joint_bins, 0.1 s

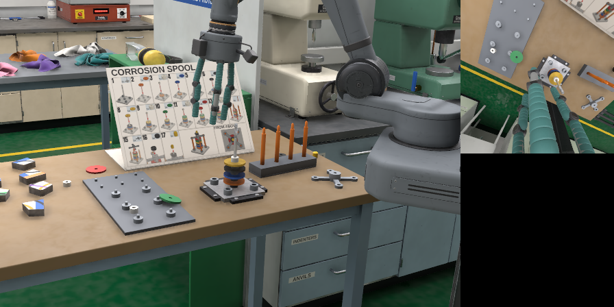R joints 15 -17 16 105 -11 64 -51, 562 -4 1014, 7 10 -99, 52 -86 -5, 66. Torso joints 754. Camera -2 1298 1401, 34 -88 -32, -93 -37 3

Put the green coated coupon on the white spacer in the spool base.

124 128 139 129 134 113 134 131 128
